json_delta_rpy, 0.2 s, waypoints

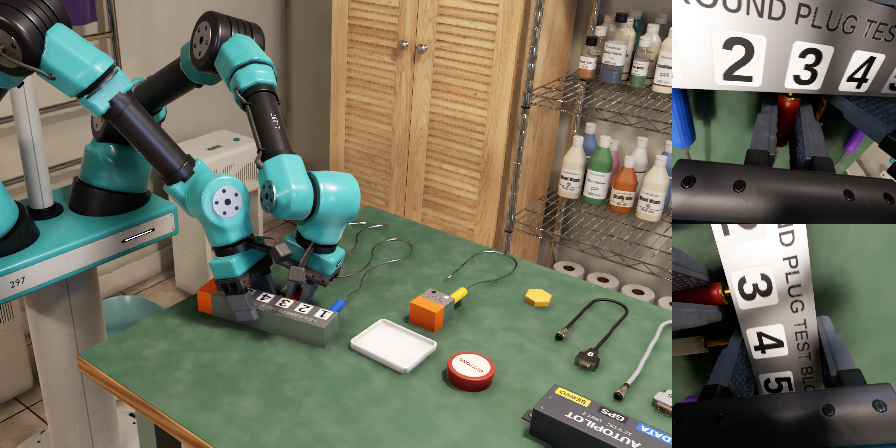R 681 -4 28, 33 9 -94, 26 -96 0, 52. L 713 67 30, -21 -15 -97, -93 -27 24, 14. Camera 1470 -717 694, -59 68 -44, 75 66 2

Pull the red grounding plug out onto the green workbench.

{"right": {"position": {"x": 3.6, "y": -8.5, "z": 0.0}, "rotation": {"roll": -0.2, "pitch": 0.0, "yaw": -3.3}, "grip": 0.45}, "left": {"position": {"x": -3.4, "y": 13.4, "z": -0.1}, "rotation": {"roll": 0.8, "pitch": 0.5, "yaw": -0.2}, "grip": 0.00}}
